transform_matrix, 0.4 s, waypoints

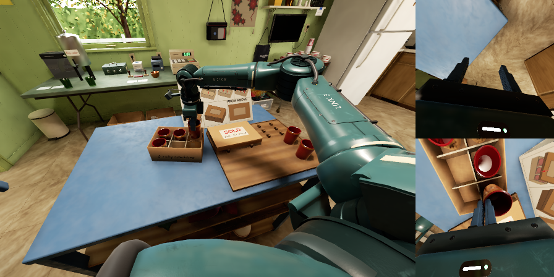R 561 -202 132, 7 -4 -100, 87 -49 8, 5. L 445 328 198, 27 0 -96, -24 97 -7, 68. Base. Head -27 40. Camera 105 -38 473, 68 -35 -65, -45 -89 0
right matrix: 0.487 0.870 0.074 0.561 0.873 -0.486 -0.038 -0.202 0.002 0.083 -0.997 0.132; gripper: 0.005
left matrix: -0.932 -0.244 0.268 0.445 -0.255 0.967 -0.004 0.328 -0.258 -0.072 -0.964 0.198; gripper: 0.068
base: 0.000 0.000 0.000
head: -0.470 0.702

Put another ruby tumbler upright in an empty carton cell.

right matrix: 0.496 0.866 0.064 0.561 0.868 -0.494 -0.044 -0.202 -0.006 0.078 -0.997 0.082; gripper: 0.000
left matrix: -0.932 -0.244 0.268 0.445 -0.255 0.967 -0.004 0.327 -0.258 -0.072 -0.964 0.198
base: 0.000 0.000 -0.001
head: -0.463 0.703
